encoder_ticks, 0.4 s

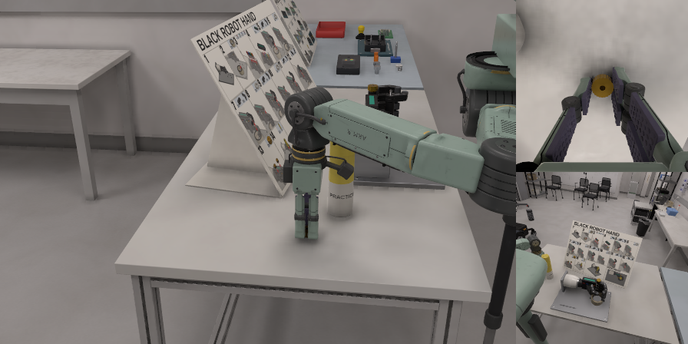R joints -87 93 83 124 84 94 142, 586 165 23, 0 1 -100, 0 100 1, 24. Torso joints 620. Base. Camera 512 1155 609, 15 -89 -43, -99 -16 -2
1060,3106,2996,3463,3005,3117,3665,24,620,0,0,2048

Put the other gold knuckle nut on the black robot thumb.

1061,3120,2972,3459,2980,3129,3656,0,620,0,0,2048
